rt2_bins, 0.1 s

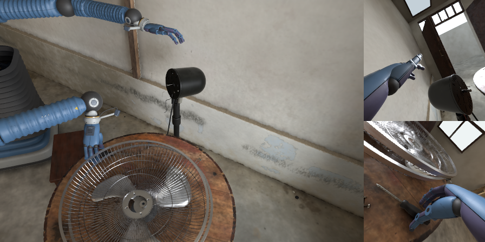R 657 -753 693, 4 -1 -100, -33 -94 0, 50, tips 15 9 144, 23 74 142, 6 74 142, -11 75 137. L 1034 -394 938, 25 -64 -72, -71 39 -59, 0, tips 62 -120 84, 33 -128 136, -18 -139 134, -20 -125 135. Camera 765 -1476 1616, 23 65 -73, 96 -29 5

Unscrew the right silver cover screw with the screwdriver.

0 127 128 127 128 128 128 145 128 128 128 128 128 128 128 128 128 128 128 128 128 128 128 128 128 128 254 128 128 128 128 128 128 128 128 128 128 128 128
